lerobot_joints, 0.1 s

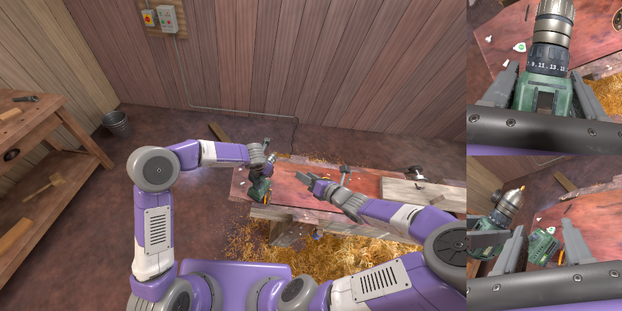R joints 46 8 14 135 95 36 53, 446 -261 1057, 78 42 -47, 23 -89 -40, 46. L joints -10 42 30 103 116 -38 44, 488 -103 1023, 38 -27 -89, -57 -82 0, 65. Torso joints 242. Camera 47 4 1675, 62 3 -79, 5 -100 0
{"right_j1.pos": 45.8, "right_j2.pos": 7.7, "right_j3.pos": 13.7, "right_j4.pos": 134.9, "right_j5.pos": 95.5, "right_j6.pos": 36.5, "right_j7.pos": 53.2, "right_grip.pos": 49, "left_j1.pos": -10.4, "left_j2.pos": 42.4, "left_j3.pos": 30.0, "left_j4.pos": 102.8, "left_j5.pos": 115.9, "left_j6.pos": -37.6, "left_j7.pos": 43.8, "left_grip.pos": 70, "t1.pos": 242.2}

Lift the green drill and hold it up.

{"right_j1.pos": 40.7, "right_j2.pos": 9.9, "right_j3.pos": 17.1, "right_j4.pos": 133.3, "right_j5.pos": 96.9, "right_j6.pos": 29.3, "right_j7.pos": 64.9, "right_grip.pos": 49, "left_j1.pos": -3.1, "left_j2.pos": 35.2, "left_j3.pos": 31.8, "left_j4.pos": 111.4, "left_j5.pos": 116.9, "left_j6.pos": -33.7, "left_j7.pos": 39.5, "left_grip.pos": 59, "t1.pos": 242.6}
